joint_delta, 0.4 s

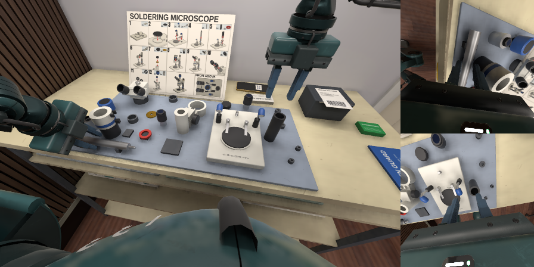R joints 120 30 -102 90 -64 93 -121, 466 -121 1013, 0 0 -100, -1 -100 0, 40. L joints 125 103 -115 142 -104 82 -50, 336 356 893, 42 0 -91, 91 -1 42, 28. Torso joints 283. Base. Head 10 46. Camera 109 14 1212, 68 12 -72, 17 -99 0

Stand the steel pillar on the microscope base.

L489501491497486486498500 B500500500 E499500
